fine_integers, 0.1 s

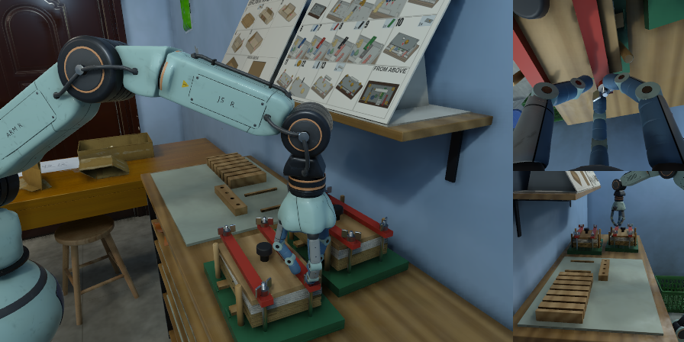R 360 -518 126, 0 0 -100, 44 -90 0, 19, tips 0 -17 147, 15 6 147, -16 11 148. Base. Camera -61 -865 513, 63 69 -35, 73 -68 -4
36006,-51844,12624,-30592,-7007,28,1934,0,-1676,14669,1528,616,14676,-1612,1146,14754,0,0,0

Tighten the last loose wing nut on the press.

35985,-51876,12503,-30631,-6776,33,1620,0,-1686,14670,1235,1565,14709,-1105,162,14354,5,-23,-2
